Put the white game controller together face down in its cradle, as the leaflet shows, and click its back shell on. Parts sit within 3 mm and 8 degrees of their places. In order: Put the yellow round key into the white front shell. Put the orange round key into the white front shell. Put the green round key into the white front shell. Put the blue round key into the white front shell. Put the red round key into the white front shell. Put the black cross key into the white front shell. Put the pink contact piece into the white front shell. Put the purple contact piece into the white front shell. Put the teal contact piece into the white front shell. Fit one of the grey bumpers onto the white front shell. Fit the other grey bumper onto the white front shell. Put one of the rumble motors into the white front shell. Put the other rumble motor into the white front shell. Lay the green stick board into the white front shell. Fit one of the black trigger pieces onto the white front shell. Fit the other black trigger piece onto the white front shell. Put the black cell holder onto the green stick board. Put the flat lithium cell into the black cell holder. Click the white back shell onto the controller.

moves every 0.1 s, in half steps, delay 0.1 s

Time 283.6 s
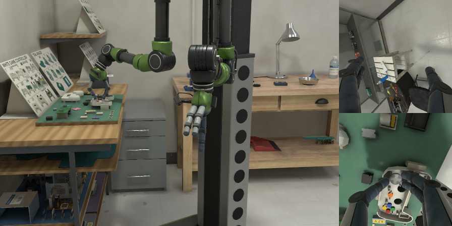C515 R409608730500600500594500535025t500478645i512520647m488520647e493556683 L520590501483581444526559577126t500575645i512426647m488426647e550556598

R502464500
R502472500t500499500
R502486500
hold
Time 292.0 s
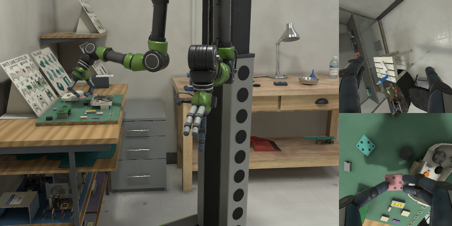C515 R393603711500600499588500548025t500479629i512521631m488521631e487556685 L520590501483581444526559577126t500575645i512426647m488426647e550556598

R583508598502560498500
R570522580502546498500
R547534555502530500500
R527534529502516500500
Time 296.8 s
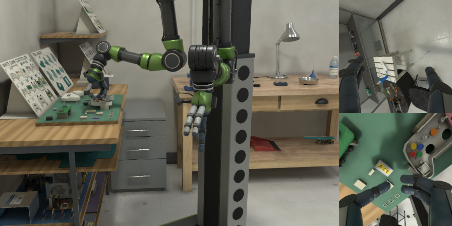C515 R414603684500600501553499585018t500482629i512517630m488517630e507555680 L520590501483581444526559577126t500575645i512426647m488426647e550556598

R515530369496420500500
R512546384496432500500
R510554418498450500500
R506552452498466500500
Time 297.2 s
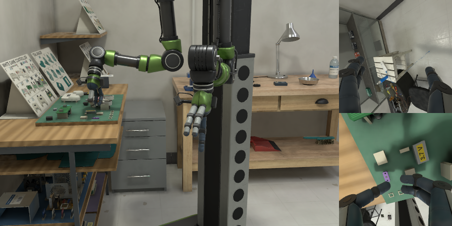C515 R416608663500600501511499599018t500482629i512517630m488517630e505555684 L520590501483581444526559577126t500575645i512426647m488426647e550556598

R503536480
hold
hold
hold
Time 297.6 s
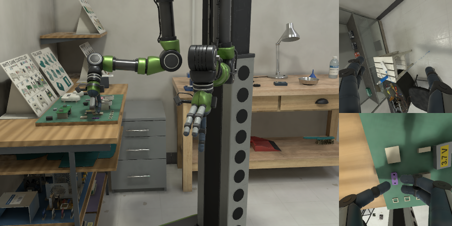C515 R417614658500600500500500600018t500482629i512517630m488517630e503556685 L520590501483581444526559577126t500575645i512426647m488426647e550556598

R502500500
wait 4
R502504502
R502510502500498500500
R502516502
R502520502
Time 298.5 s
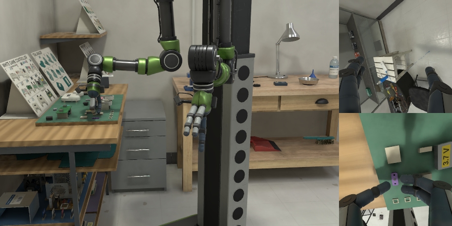C515 R417615658500600500500500600018t500482629i512517630m488517630e503556685 L520590501483581444526559577126t500575645i512426647m488426647e550556598

R500518502
R502516500
hold
hold
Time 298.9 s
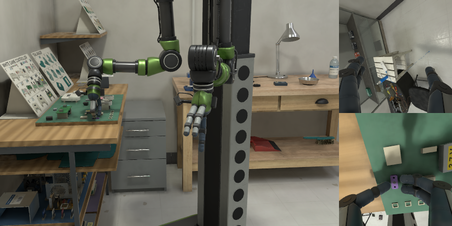C515 R417618659500600500499500600018t500482629i512517630m488517630e502556684 L520590501483581444526559577126t500575645i512426647m488426647e550556598

hold
hold
Rt500505500i500495500m500495500
hold
Rt500505500i500495500m500495500
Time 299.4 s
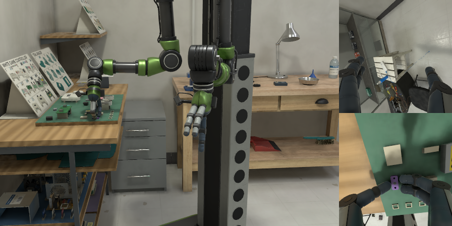C515 R417618658500600500499500600013t500484629i512515630m488515631e502556685 L520590501483581444526559577126t500575645i512426647m488426647e550556598

Rt500505500i500495500m500495500
Rt500505500i500495500m500495500
Rt500500499i500499500m500499500
Rt500501499i500499499m500499499
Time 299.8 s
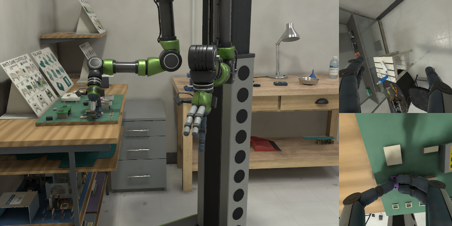C515 R417618658500600500499500600005t500489629i512511631m488511631e502556685 L520590501483581444526559577126t500575645i512426647m488426647e550556598

R500502502t500502498i500498498m500498498
R500490502500502500500t500503499i500497498m500497498
R500472504500506500500
R499446514500518500500
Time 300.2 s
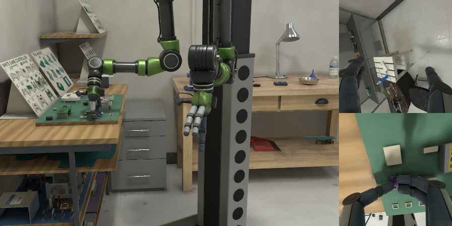C515 R417618658500600500500500600005t500489629i512511630m488511630e502556684 L520590501483581444526559577126t500575645i512426647m488426647e550556598

R498424534500534500500i500498499m500498499
R495420564500554500500
R491430592500572500500
R488450612500584500500
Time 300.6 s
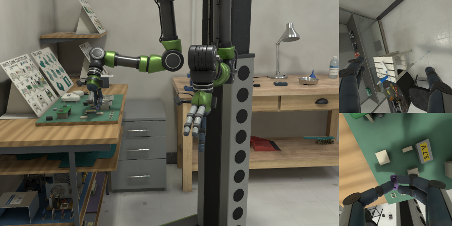C515 R416606665500600500521500598005t500489629i512511630m488511630e505555684 L520590501483581444526559577126t500575645i512426647m488426647e550556598

R488472622500592500500
R486486623502594500500
R486494623502596500500
R485500625502594500500
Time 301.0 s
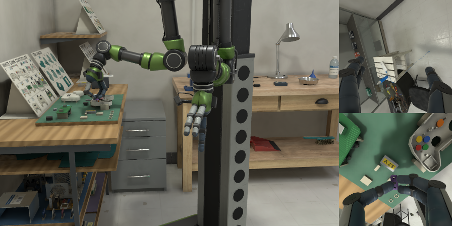C515 R413601684500600499566500575005t500489629i512511630m488511630e509555680 L520590501483581444526559577126t500575645i512426647m488426647e550556598

R485502629502594500500
R485508631502588500500
R485516629502580500500
R488528610504564500500
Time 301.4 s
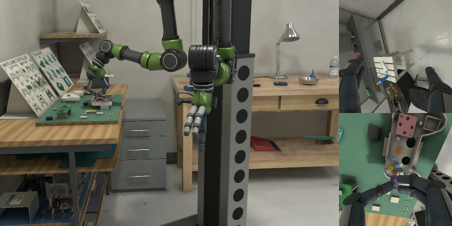C515 R411602705500600498595500531005t500489629i512511630m488511630e506555677 L520590501483581444526559577126t500575645i512426647m488426647e550556598

R492538578504542500500
R496538544504524500500
R499526520502510500500
hold
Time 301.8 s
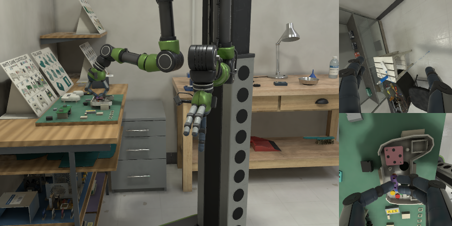C515 R409607718500600499600500507005t500489629i512511630m488511630e502556678 L520590501483581444526559577126t500575645i512426647m488426647e550556598

Rt500504498
R502500500
hold
hold
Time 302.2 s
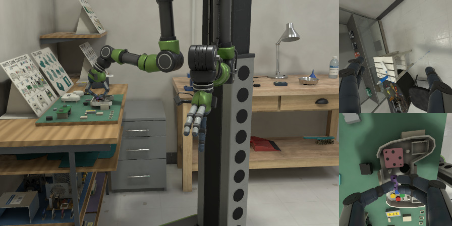C515 R409608718500600500600500507005t500489629i512511630m488511630e502556678 L520590501483581444526559577126t500575645i512426647m488426647e550556598

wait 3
R500504500
R500508502
R500510502
R500508502
hold
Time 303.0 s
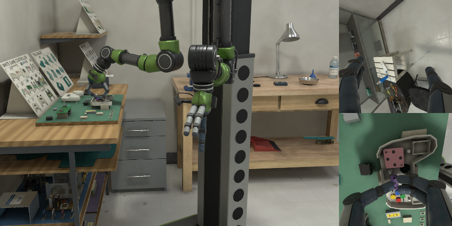C515 R409609718500600500600500507005t500489629i512511630m488511630e502556678 L520590501483581444526559577126t500575645i512426647m488426647e550556598

R502502500
hold
hold
hold
Rt500503498i500499500m500499500
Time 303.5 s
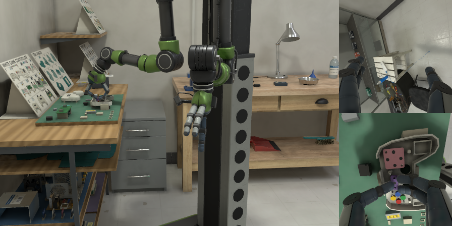C515 R409610718500600500600500507005t500489629i512511630m488511630e502556678 L520590501483581444526559577126t500575645i512426647m488426647e550556598

Rt500501499
Rt500499500i500501500m500501500
Rt500497500i500502499m500502499
hold
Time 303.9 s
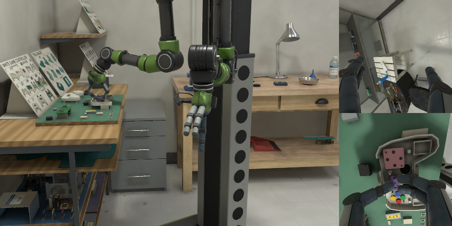C515 R409610718500600500600500507005t500489629i512511631m488511631e502556678 L520590501483581444526559577126t500575645i512426647m488426647e550556598

Ri500502500m500502500
hold
R500492500t500499501
R500486500
R502486500
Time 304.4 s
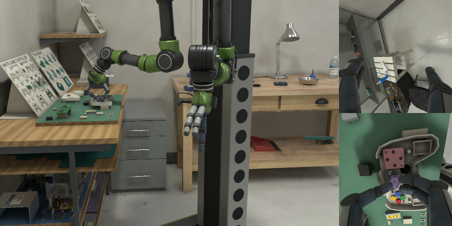C515 R409610718500600500600500507010t500486629i512513630m488513630e502556678 L520590501483581444526559577126t500575645i512426647m488426647e550556598

hold
hold
hold
R490484501500494500500t500496500i500504500m500504500
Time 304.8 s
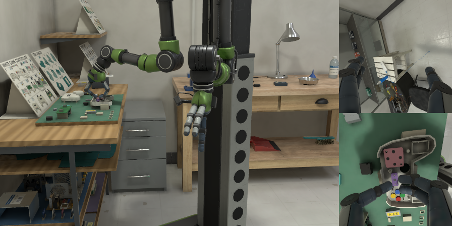C515 R409608718500600500600500507011t500486630i512513630m488513630e502556678 L520590501483581444526559577126t500575645i512426647m488426647e550556598

R472472501500484500500t500487500i500513500m500513500
R440466501500462502500t500486500i500514500m500514500
R412472499500442502500
R390482498500422500500
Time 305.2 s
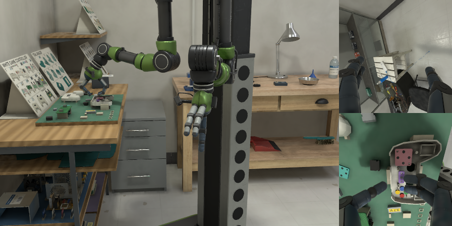C515 R403604718500600500598500519034t500473630i512525630m488525631e498556680 L520590501482581444526559577126t500575645i512426647m488426647e550556598

R380490498500408500500
R374500497500400500500
R376510498498398500500
R386526498498406502500
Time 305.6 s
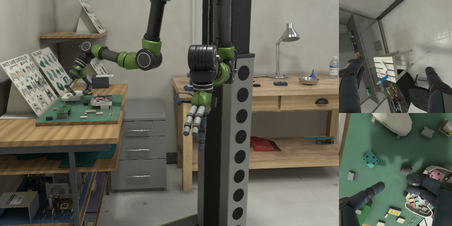C515 R383604717501600501576499565040t500471630i512528630m488528631e477555690 L520590501483581444526559577126t500575645i512426647m488426647e550556598

R404542499498418502500
R436550499498440502500
R464548498498460502500
R486532499
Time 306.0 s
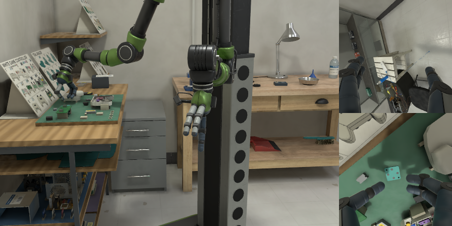C515 R367612717501600500538500593040t500471630i512528630m488528631e453546700 L520590501483581444526559577126t500575645i512426647m488426647e550556598

R498516498500490502500
hold
hold
R502498500
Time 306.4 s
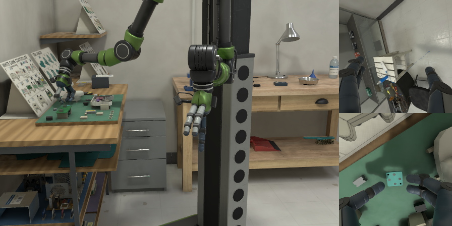C515 R367614717500600500534500594040t500471630i512528630m488528631e452546701 L520590501483581444526559577126t500575645i512426647m488426647e550556598

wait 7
R504498500
hold
hold
hold
R502502500
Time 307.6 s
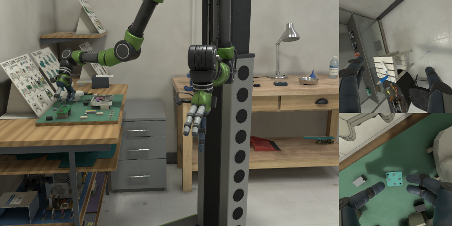C515 R367614717500600500534500594040t500471630i512528630m488528631e452546701 L520590501483581444526559577126t500575645i512426647m488426647e550556598

R504508498500502500500
R504514498
R504518498
R502518500
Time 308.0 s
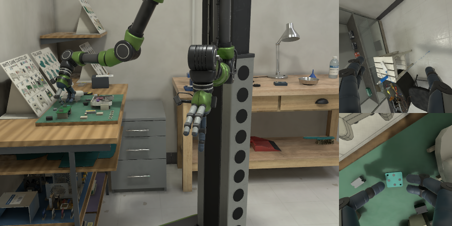C515 R367616717500600500535500594040t500471630i512528630m488528631e452546701 L520590501483581444526559577126t500575645i512426647m488426647e550556598

R502514500
hold
hold
R502498500502500500500
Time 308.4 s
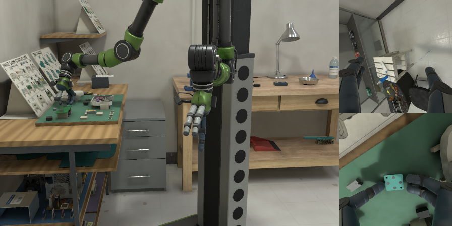C515 R367618717500600500535500594040t500471630i512528630m488528631e451546701 L520590501483581444526559577126t500575645i512426647m488426647e550556598

R502498500
hold
hold
Rt500505500i500495500m500495500
hold
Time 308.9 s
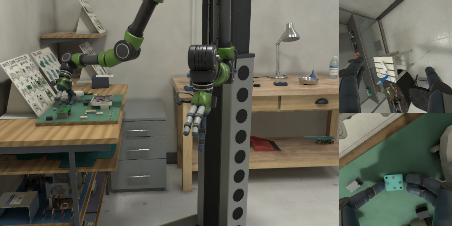C515 R367618717500600501535499594040t500471630i512528630m488528631e451546701 L520590501483581444526559577126t500575645i512426647m488426647e550556598

Rt500505500i500495500m500495500
Rt500505500i500495500m500495500
Rt500505500i500495500m500495500
Rt500501500i500500501m500499500
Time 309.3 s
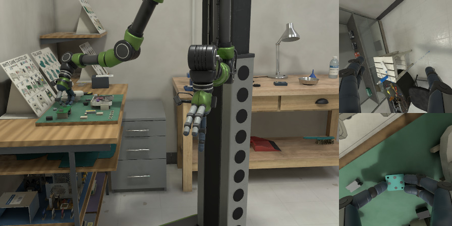C515 R367618717500600501535499594029t500477630i512522630m488523631e451546701 L520590501483581444526559577126t500575645i512426647m488426647e550556598

Rt500502498i500499499m500499499
Rt500503498i500498499m500498499
R502490500500502500500m500498499
R502472498500506500500t500503499i500497499m500497499
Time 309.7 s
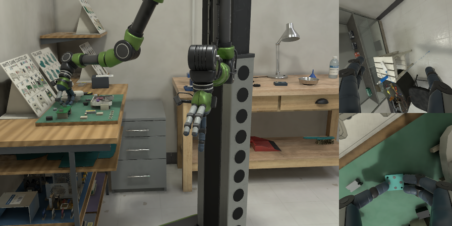C515 R367618717500600501535499594025t500479628i512522631m488522631e451546701 L520590501483581444526559577126t500575645i512426647m488426647e550556598

R512450497500516500500
R528428493500532500500
R553422487500550500500
R579428480500566500500
